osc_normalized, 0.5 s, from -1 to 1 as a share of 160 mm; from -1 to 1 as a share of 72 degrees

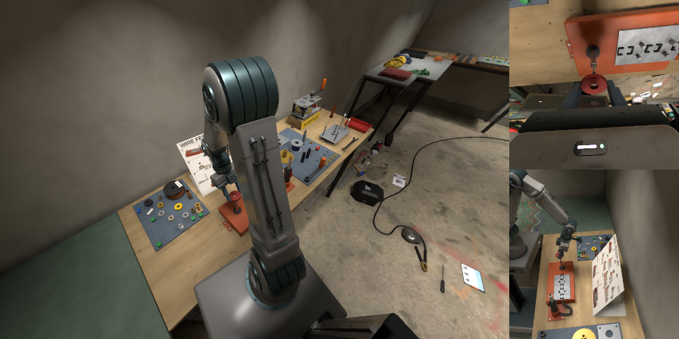R 375 -37 181, -37 -8 -93, 19 -98 0, 48. Base. Camera -10 108 765, 57 -36 -73, -54 -84 0

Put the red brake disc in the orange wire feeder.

[0.003, -0.003, -0.267, 0.000, 0.000, 0.000, 0.36, 0.000, 0.000, 0.000]
